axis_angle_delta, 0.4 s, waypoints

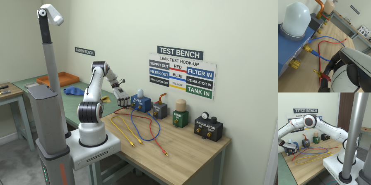R 532 388 47, -3 -2 -100, 5 -100 2, 0, tips 25 52 153, 26 82 155, 9 64 89, -14 60 80, -31 59 73. Base. Camera -395 -1084 874, 55 75 -37, 80 -60 -3

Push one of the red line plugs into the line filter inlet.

position: 2.8 1.0 -1.2; rotation: 0.21 -0.11 0.97 4.2; thumb: 0.2 1.3 -0.6; index: 0.2 -1.2 -0.6; middle: 0.0 0.0 0.0; ring: 0.0 0.0 0.0; little: 0.1 0.0 0.0
base: 0.0 0.0 0.0
